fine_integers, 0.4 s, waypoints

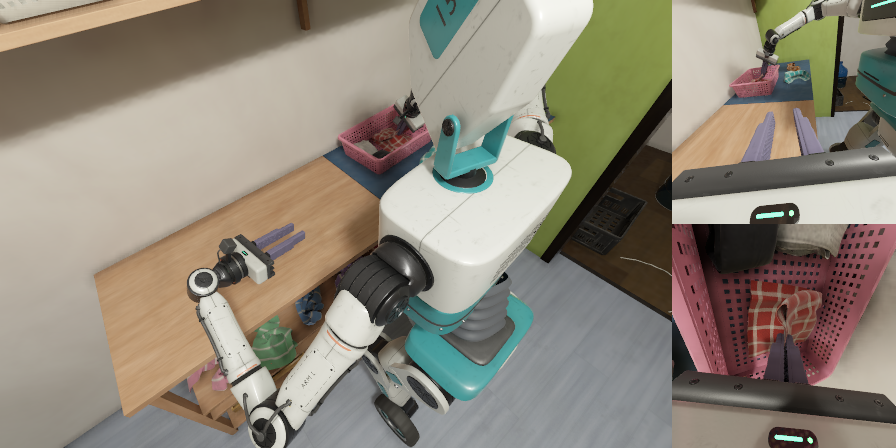R 594 -474 60, 49 -26 -83, 85 -6 52, 2. L 371 208 173, 11 -96 -24, -99 -11 -1, 33. Base. Camera -118 419 773, 54 -38 -75, -66 -75 -9
59411,-47399,5967,19394,17029,2725,237,37129,20832,17288,14770,-13249,11615,3262,0,0,0

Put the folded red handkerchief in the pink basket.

57909,-47342,4501,19374,17053,3027,0,37133,20826,17295,14771,-13253,11618,3262,0,-2,1
